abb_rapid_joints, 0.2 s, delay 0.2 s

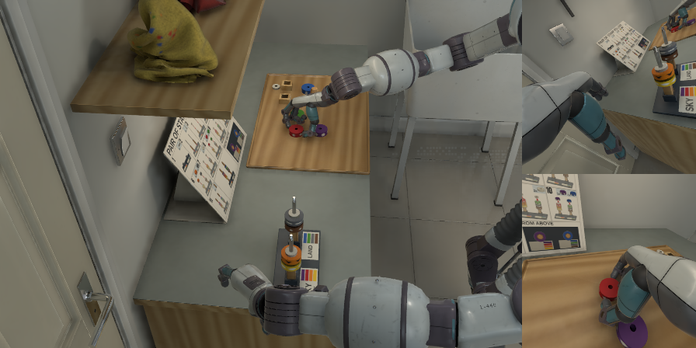R joints 33 46 -32 103 15 -61 84, 718 -323 14, 25 28 -93, 80 -60 4, 34, tips 23 21 139, 23 95 141, 8 54 92. L joints 65 64 -55 74 119 -48 -61, 765 486 146, 17 -18 -97, -67 70 -25, 119, tips 22 14 152, 30 -130 154, 6 -130 154. Torso joints 527. Base. Camera 601 1229 1225, 12 -73 -67, -99 -12 -4
T_ROB_R: MoveAbsJ [33.0,46.0,-32.3,103.2,14.9,-61.0,83.7], vmax, fine, tool0;
T_ROB_R: g_MoveTo 33.8;
T_ROB_R: Set_thumb [23.1,20.5,139.2];
T_ROB_R: Set_index [23.4,95.5,141.2];
T_ROB_R: Set_middle [8.5,54.0,92.4];
T_ROB_L: MoveAbsJ [64.6,64.2,-54.9,74.0,118.5,-48.1,-61.0], vmax, fine, tool0;
T_ROB_L: g_MoveTo 119.0;
T_ROB_L: Set_thumb [21.6,13.6,151.9];
T_ROB_L: Set_index [29.9,-129.6,153.6];
T_ROB_L: Set_middle [5.8,-130.2,154.5];
Set_torso [526.6];
Set_base [0.0,0.0,0.0];

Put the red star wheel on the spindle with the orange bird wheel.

T_ROB_R: MoveAbsJ [32.9,46.0,-32.3,103.1,14.8,-60.8,83.7], vmax, fine, tool0;
T_ROB_R: g_MoveTo 26.0;
T_ROB_R: Set_thumb [24.1,25.5,133.2];
T_ROB_R: Set_index [24.8,89.7,135.2];
T_ROB_R: Set_middle [8.5,54.1,92.0];
T_ROB_L: Set_middle [5.8,-130.1,154.5];
Set_base [-0.1,0.1,0.0];
